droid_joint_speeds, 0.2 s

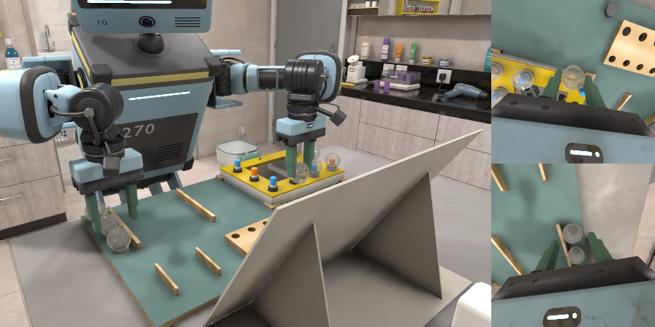R joints 136 48 -102 109 99 -86 55, 490 -229 81, 0 0 -100, 9 -100 0, 57. L joints 123 36 -82 95 92 -99 65, 541 175 104, 1 0 -100, 9 -100 0, 42. Torso joints 353. Base. Camera 1111 -360 420, -77 52 -37, 56 83 0

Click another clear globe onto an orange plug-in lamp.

[-0.02, 0.00, -0.01, 0.00, -0.01, 0.02, 0.00, 0.49, 0.04, 0.40, 0.13, 0.58, 0.17, -0.15, 0.20, 0.72, 0.009, 0.000, 0.000, 0.00]
